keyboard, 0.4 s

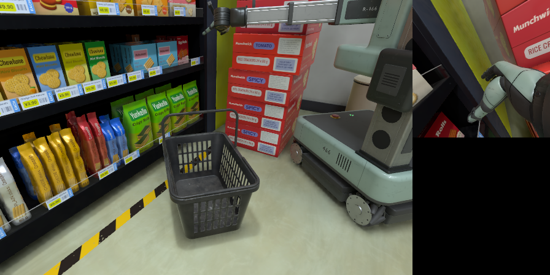R 31 52 1307, -55 43 72, 73 -17 66, 96, tips 15 -8 124, 21 103 125, 4 105 125, -12 103 122. Camera 707, 0 46 89, 100 0 0

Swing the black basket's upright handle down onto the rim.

> a14 f9 s54 i12 q15 l2 x9 thumb 0 3 0 index 0 -6 0 middle 0 -6 0 ring 0 -5 0
